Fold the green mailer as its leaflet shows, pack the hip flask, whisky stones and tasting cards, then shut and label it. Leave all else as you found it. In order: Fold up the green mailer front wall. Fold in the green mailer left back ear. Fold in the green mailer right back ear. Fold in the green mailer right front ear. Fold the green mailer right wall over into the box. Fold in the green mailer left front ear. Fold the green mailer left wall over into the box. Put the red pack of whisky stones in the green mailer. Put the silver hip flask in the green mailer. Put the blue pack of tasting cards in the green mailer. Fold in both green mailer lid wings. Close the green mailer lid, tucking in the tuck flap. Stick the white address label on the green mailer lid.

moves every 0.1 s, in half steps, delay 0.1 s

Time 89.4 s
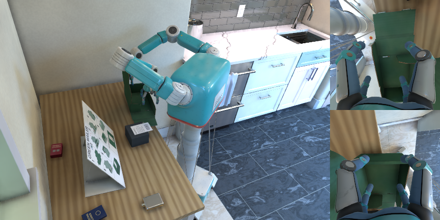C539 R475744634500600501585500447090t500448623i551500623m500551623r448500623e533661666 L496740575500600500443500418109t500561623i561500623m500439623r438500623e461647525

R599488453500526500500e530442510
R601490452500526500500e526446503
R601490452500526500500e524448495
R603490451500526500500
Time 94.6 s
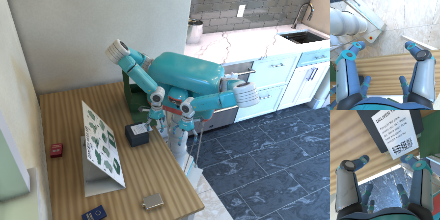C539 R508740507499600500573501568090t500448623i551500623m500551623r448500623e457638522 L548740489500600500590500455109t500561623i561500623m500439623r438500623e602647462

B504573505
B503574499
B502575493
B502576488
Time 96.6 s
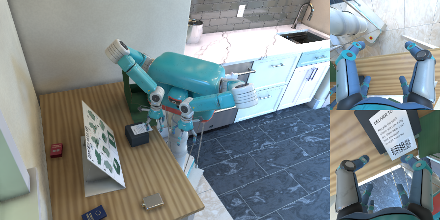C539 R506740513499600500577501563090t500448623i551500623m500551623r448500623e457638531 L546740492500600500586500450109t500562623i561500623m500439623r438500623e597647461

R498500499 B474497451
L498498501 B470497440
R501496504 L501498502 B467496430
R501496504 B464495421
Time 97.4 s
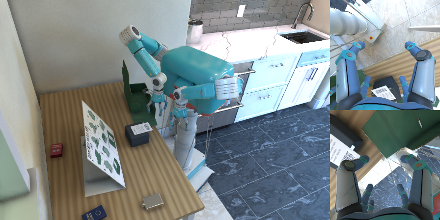C539 R508740550499600500593501537090t500448623i551500623m500551623r448500623e466638579 L539740518501600500566500425109t500562623i561500623m500439623r438500623e581647472

R500498500 B456490390
B455489390
B456487393
B456485396
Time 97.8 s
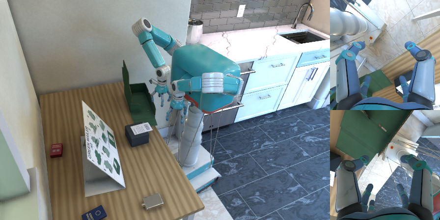C539 R515740574499600500599501513090t500448623i551500623m500551623r448500623e480638612 L537740536501600500547500412109t500562623i561500623m500439623r438500623e567647481

B459483400
B461481405
B464479410
B469478418
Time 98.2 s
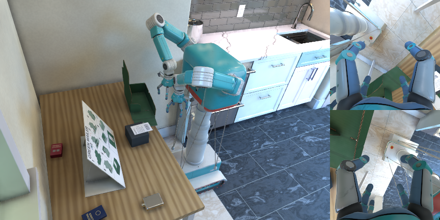C539 R527740596499600500600501491090t500448623i551500623m500551623r448500623e504638644 L540740553501600500526500403109t500562623i561500623m500439623r438500623e556647495

B475476426
B479475433
B485474442
L502498499 B491472453
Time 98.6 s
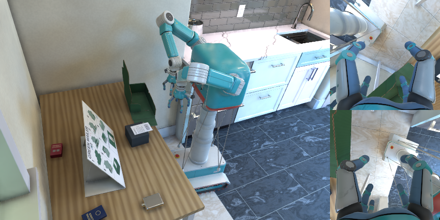C539 R534740604499600500598501480090t500448623i551500623m500551623r448500623e515638654 L543740561501600500516500401109t500562623i561500623m500439623r438500623e553647501

R499498498500498500500 B497472462
hold
hold
L501498498
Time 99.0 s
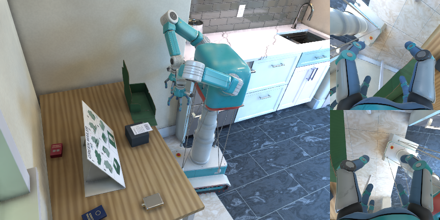C539 R536741609499600500597501474090t500448623i551500623m500551623r448500623e522638661 L542740566501600500509500400109t500562623i561500623m500439623r438500623e547647505

L506496498501498502500
hold
R502498499 L500496500500500500500
hold
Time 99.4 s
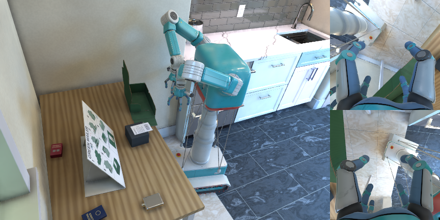C539 R536740609499600500597501474090t500448623i551500623m500551623r448500623e523638661 L542740565500600500509500400109t500562623i561500623m500439623r438500623e547647505

hold
L502498501
R498498501 L501498502 B500500500
R466502506500504500500 L481502514502494493500
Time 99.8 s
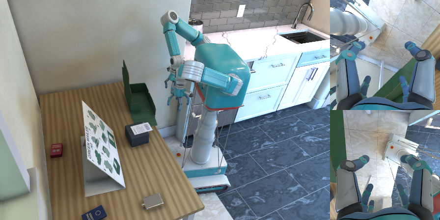C539 R536741610500600501596501473090t500448623i551500623m500551623r448500623e524638661 L542740566500600500508500400109t500562623i561500623m500439623r438500623e547647506

R427504515500508500500 L462506534502486485500
R396508516500508500500e477530544 L443512540502482479500
R389512513500508500500e481532535 L438514539504482478500
R398508515500510500500e482532530 L445510539505482480500
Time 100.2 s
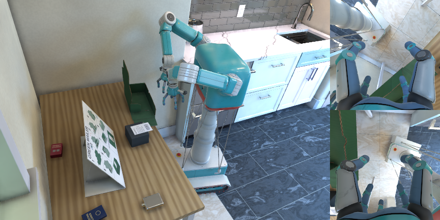C539 R519743612500600501595500469090t500448623i551500623m500551623r448500623e520643668 L533742572512599502519500402109t500562623i561500623m500439623r438500623e543652509

R404504520498510501500e483532528 L450508544505482482500
R396506522498512501500 L461506532504488486500
R393510519500512500500 L483502513
R396508516500510500500
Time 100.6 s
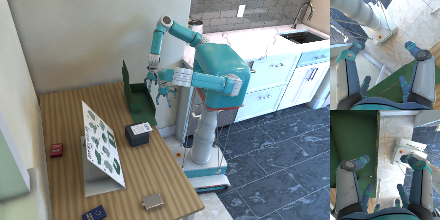C539 R497745616500600500592500461090t500448623i551500623m500551623r448500623e515650673 L523744579524597507529500404109t500562623i561500623m500439623r438500623e538662515

R399506517499510502500e485540498
R397508519499510502500e486538487
R397510518500510500500
R431506512500508500500 L500498500
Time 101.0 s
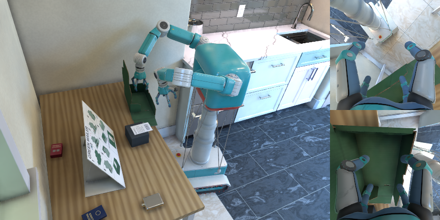C539 R474747620500600500589500455090t500448623i551500623m500551623r448500623e512659674 L523744579523597507529500404109t500562623i561500623m500439623r438500623e537662515

R474500505
hold
hold
R492532500501500502500 L500520500499500504500
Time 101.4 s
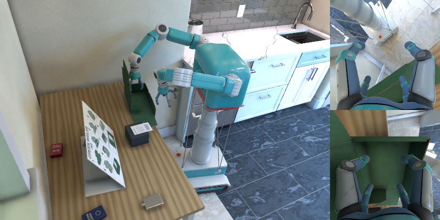C539 R468748621500600500588500452090t500448623i551500623m500551623r448500623e510664672 L523744579523597507529500404109t500562623i561500623m500439623r438500623e537662515

R484568501501498502500 L501540502498500507500
R487586500e492556479 L501548502496502507500
R496578499 L498546501496500509500
R502564499 L501548502498500509500e492516517
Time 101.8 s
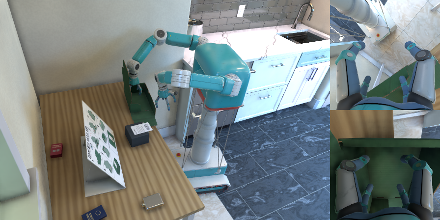C539 R465764621500600501588500453090t500448623i551500623m500551623r448500623e508675668 L523754579518598505529500404109t500562623i561500623m500439623r438500623e536666518

R502544499 L501546502498500509500
R500530500 L496546501496500509500
R500520500 L491542498497500511500
R502516501 L474532497496500514500
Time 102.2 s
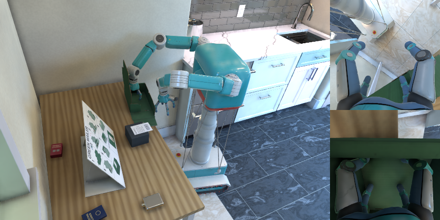C539 R465771621499600500588501453090t500448623i553500623m500551623r449500623e508680667 L522763579512599503529500404109t500562623i561500623m500439623r438500623e534669521

L457520496494500516500
L447512503496500514500
Ri498500501r498500500 L446506514497500511500
Rm500501501 L448502528r499500499e494512537
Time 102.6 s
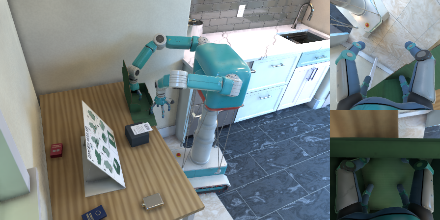C539 R465771621499600500588501453090t500448623i553500622m500551623r450500623e508681667 L513768579502600500529500404109t500562623i561500623m500439623r439500624e533671524

L449500540e494518543
Ri497500502r497500501 L460498549501502502500r498500499
L474498555
L490498559
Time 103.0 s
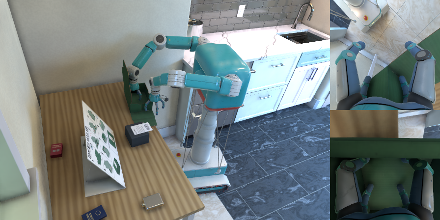C539 R465771621500600500588500453090t500448623i553500623m500551623r450500623e508681667 L504768588500600500528500404109t500562623i561500623m500439623r439500623e532675533

Rr496500501 L501498560
Ri497500501 L514498556
L521498544
Ri496500501 L502492506
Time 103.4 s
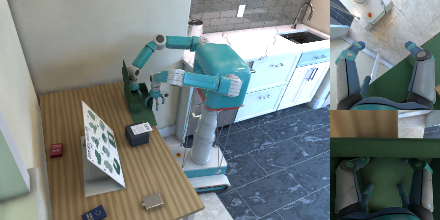C539 R465770621500600500588501453090t500448623i553500623m500551623r450500623e508681667 L505768600500600500528500404109t500562623i561500623m500439623r438500623e532679543

R502516501r495500500 L482486466e497486476
L477484442e498480459
L487484439r500500501
Ri496500501 L502484441r501500501
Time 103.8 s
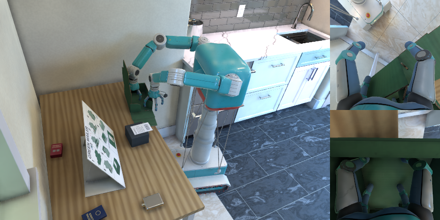C539 R465770621500600500588501453090t500448623i553500623m500551623r449500623e508681667 L502765592500600500528500404109t500562623i561500623m500439623r437500623e532675537

Rm500502500r495500500 L512480440
R502516501r494500500 L520464446r501500500
L525444455
Ri495500501 L531432462497500503500e522432460
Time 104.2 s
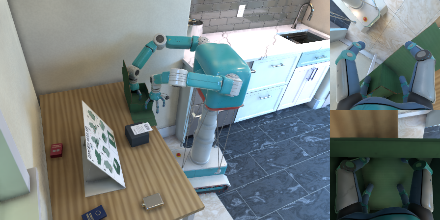C539 R465770621500600501588501453090t500448623i553500623m500551623r449500623e508681666 L505759581499600500528500404109t500562623i561500623m500439623r438500623e533670527

L534438465496504507500
Rr494500500 L531476470492510517500
Rr494500500 L526518474487514527500
L525540478486518531500
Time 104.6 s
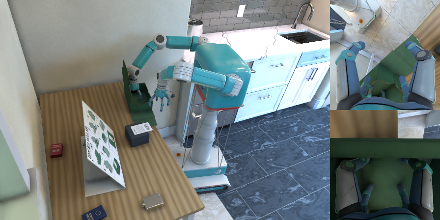C539 R465771621500600501588501453090t500448623i552500623m500552623r449500623e508681667 L513752573486599495522498402109t500562623i561500623m500439623r438500623e538656521

L524544481486518531500
L524544481486518531500
L524544481486518531500
Ri495500501 L523544479486518531500
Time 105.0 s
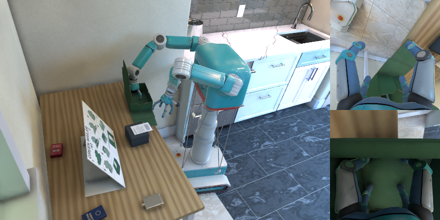C539 R465771621500600501588501453090t500448623i552500623m500552623r448500623e508681667 L518762569463592488510491401109t500562623i561500623m500439623r438500623e536658529

L523546479487518533500
L522544481487518533500
L522544483487518533500
L522546481487518533500
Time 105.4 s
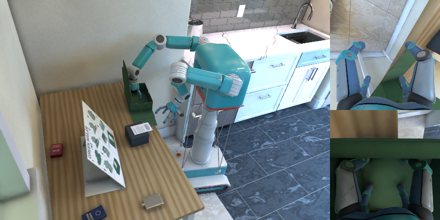C539 R465771621500600501588501453090t500448623i552500623m500552623r448500623e508681667 L522771565443581486501483401109t500562623i561500623m500439623r438500623e533667534

L520542482487516529500
L514526490493510519500
hold
hold
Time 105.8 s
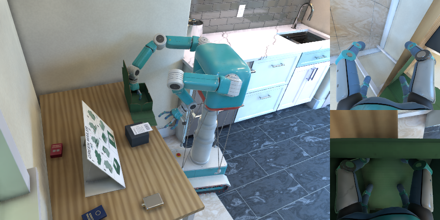C539 R465771621500600501588501453090t500448623i552500623m500552623r448500623e508681667 L525778562429569487495477403109t500562623i561500623m500439623r438500623e532682541

hold
hold
Ri494500501m500501500
L496498499
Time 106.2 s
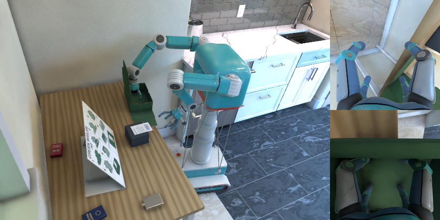C539 R465771621500600501588501453090t500448623i552500623m500552623r448500623e508681667 L525778562429569487496477403109t500562623i561500623m500439623r438500623e532682541

hold
hold
hold
Rr495500500 L496524499498502509500t500508500i508500500m500492500r492500500
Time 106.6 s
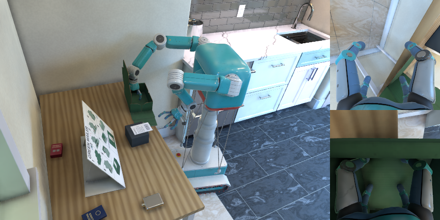C539 R465771621499600501588501453090t500448623i552500623m500552623r448500623e508681667 L525778562429569487496477403109t500562623i561500623m500439623r438500623e532682541

L489548499496502516500e503572512
L489560499497500520500e506594492
L487556498497500520500e511596472
L479542494496500516500e512576461
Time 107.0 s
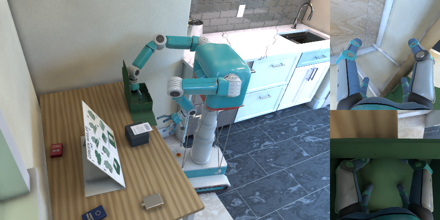C539 R465771621500600501588501453090t500448623i552500623m500552623r448500623e508681666 L523787562421560486498474403125t500570623i569500623m500431623r430500623e532694542

Rr496500500 L468522491498500509500e507540460
L464506490499500504500e503514462
L466496489501502502500e500498471
L477482494503502503500
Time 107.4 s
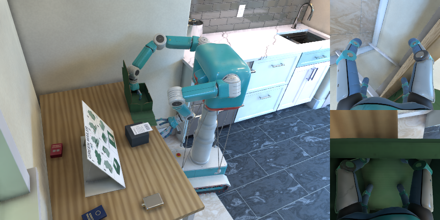C539 R465771621500600501588501453090t500448623i552500623m500552623r448500623e508681667 L515791559417554485500473404126t500570623i569500623m500431623r430500623e534704532

L491468498507504502500
L499460502510506499500
L500456506511506495500
L498454509512506492500
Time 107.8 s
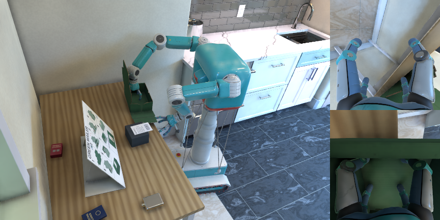C539 R465771621500600501588501453090t500448623i552500623m500552623r448500623e508681667 L514785560417555491496478403126t500570623i569500623m500431623r432500624e533700530

L497452511516506489500r498500499
L498452515516506485500r497500499e499436475
Rr497500501 L500452521518508482500r496500498e502430477
L497454524517508480500r495500498
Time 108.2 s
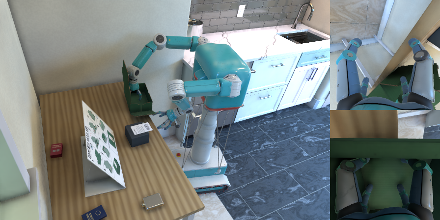C539 R465771621500600501588501453090t500448623i552500623m500552623r447500623e508681666 L515774564423564503489491401126t500570623i569500623m500431623r433500624e532684523

Rm500500501 L493456525516506477500r494500498
L491456528516506475500r494500498
Rr499500500 L490458530514508475500r494500498
L489462532513508473500r495500498
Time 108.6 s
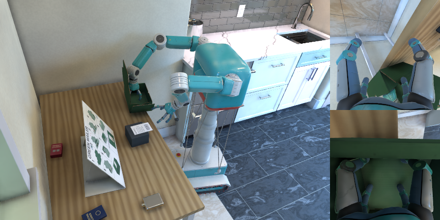C539 R465770621499600500588501452090t500448623i552500623m500552623r447500623e508681666 L514766569436575514483505401126t500570623i569500623m500431623r430500623e535670518

L486462531513508473500
Rm500500499 L475470515505516476500e518436499
L463478496498528480500e519434509
Rr500500501 L456482484494534481500
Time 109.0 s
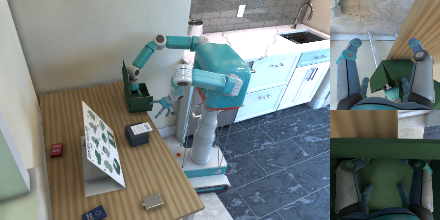C539 R465771621500600501588501452090t500448623i551500623m500552623r446500623e508681666 L509760573452584524473512405126t500570623i569500623m500431623r429500622e539656517

L455486480495534483500
L454486478495534483500r499500500
Rr501500500 L453486480496534485500
L450484487499528484500e503480562
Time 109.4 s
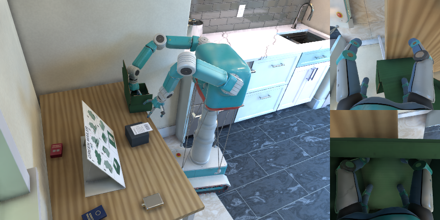C539 R465770621499600501588501452090t500448623i552500623m500552623r447500623e508681666 L501757569468590530454513412126t500570623i569500623m500431623r429500623e541647524

Rr502500500 L451488489503518480500r499500500e496506528
Ri495500501m500500501 L456488492504506478500e490518509
L459484503505496476500e487524506
Ri495500501r503500501 L470484511505494480500
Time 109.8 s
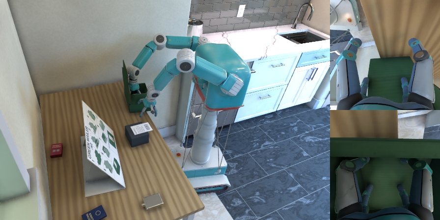C539 R465771621499600501588501453090t500448623i552500623m500552623r447500623e508681666 L490754567486593535448523418125t500570623i569500623m500431623r430500623e540648532

L488492508m500499500r499500499
Lr501500500
Rr503500501
hold
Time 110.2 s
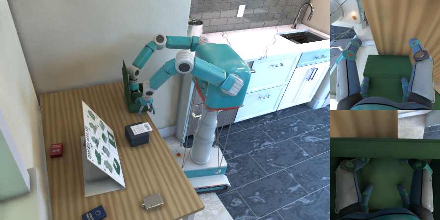C539 R465771621500600501588501453090t500448623i552500623m500552623r447500623e508681666 L489753568489593535450526417124t500570623i569500623m500432624r429500623e539649533

Rr504500501 Lm500497499e499504488
Le497510474
Lm500496499e496514466
L501500502502500499500e498516463
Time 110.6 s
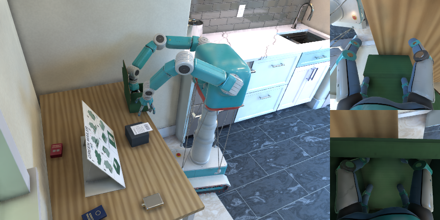C539 R465771621499600501588501453090t500448623i552500623m500552623r447500623e508681666 L489753568489593535450526417124t500570623i569500623m500432624r430500623e539650530

Lm500495499e498518463
Rr505500500 Le498518465
Le498520465
Lm500494498e498524463
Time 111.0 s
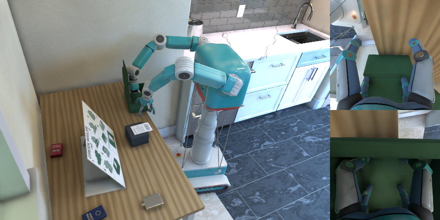C539 R465771621500600501588501453090t500448623i552500623m500552623r448500623e508681666 L489753568490593536450527417124t500570623i569500623m500432624r430500623e539654520

Rr505500501 L501498504e500526463
Lm500494497e500528465
Le500532465
Lm500493497e500538463
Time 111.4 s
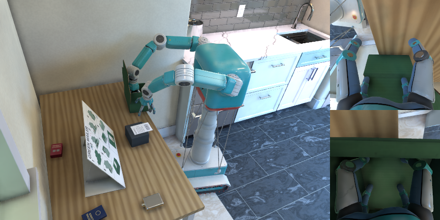C539 R465771621500600501588501453090t500448623i552500623m500552623r448500623e508681666 L489753568489593536450526417124t500570623i569500623m500432624r430500623e539658514

L499500504m500493497e501542462
Lt500498500i498500500m500496498r502500500e502546464
Rm500499500r505500500 L498498507t500490500i490500500m500508499r510500500
L496496507502502499500t500488500i488500500m500511500r512500500
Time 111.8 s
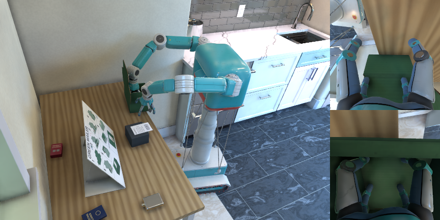C539 R465770621499600500588501453090t500448623i552500623m500552623r448500623e508681666 L489753568489593536451526417123t500568623i568500623m500432623r431500623e539667506

Ri494500500 L495496510t500490500i488500500m500512500r512500500
L494498508t500493500i488500500m500512500r511500500
Rr505500501 L494496508t500495500i488500500m500512500r512500500
Ri494500501 L493494512t500496500i488500500m500512500r512500500
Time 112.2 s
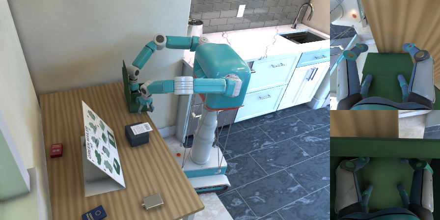C539 R465771621500600500588501453090t500448623i552500623m500552623r448500623e508681666 L487752570490593537450527418093t500555623i551500623m500449623r448500623e539668506

L494494514t500495500i488500500m500512500r512500500
L494494516t500493500i488500500m500512500r512500500
R503516503500500500500 L495494518t500491500i488500500m500512500r512500500
Ri493500501 L495496520t500491500i489500500m500511500r512500500
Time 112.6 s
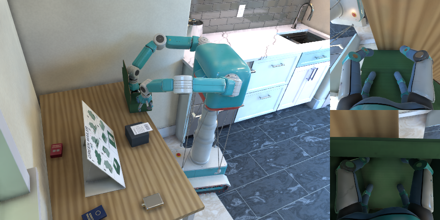C539 R465771621499600500588501453090t500448623i553500623m500552623r448500623e508681667 L486751572490593536450527418074t500549623i539500623m500461623r460500623e538668508

L495498520500502500500t500490500i495500500m500505500r505500500
L494500523t500488500i496500500m500504500r504500500
L495502524t500488500
L497502526t500495499i490500498m500508499r508500499
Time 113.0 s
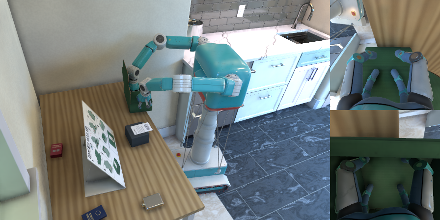C539 R465771621499600500588501453090t500448623i553500623m500552623r449500623e508681667 L486751575490593536450527418050t500536623i531500623m500472622r472500622e537669511

Ri492500502 L498506528t500488496i478500492m500518494r517500494
Rr502500501 L497510526t500498500i501500500m500496502r495500502
L498512521i507500502m500489504r488500504
Rr500500501 L500514521m500481506r481500506
